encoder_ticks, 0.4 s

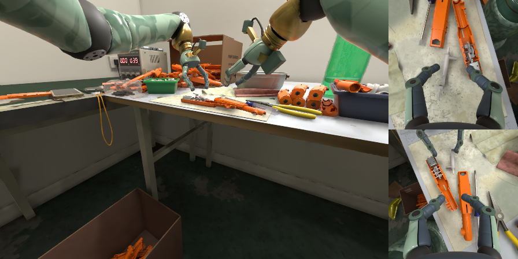R joints 69 2 -54 96 49 -77 97, 452 156 60, 31 64 -70, 90 -44 0, 22, tips 0 -17 96, 0 16 97. L joints 83 48 -55 62 100 -105 -5, 489 261 40, -15 -48 -86, -94 34 -2, 36, tips 0 24 96, 0 -24 97. Torso joints 180. Head 32 23. Camera 119 49 95, 78 48 -39, 52 -85 0
2833,2076,1439,3145,2602,1171,3154,22,0,-17,96,0,16,97,2998,2589,1426,2750,3181,849,1996,36,0,24,96,0,-24,97,180,2408,2309

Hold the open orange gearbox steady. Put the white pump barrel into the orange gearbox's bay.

2858,2018,1431,3048,2593,1201,3130,22,0,-17,96,0,16,97,2893,2670,1509,2783,3328,894,2055,37,0,24,96,0,-24,97,180,2408,2309
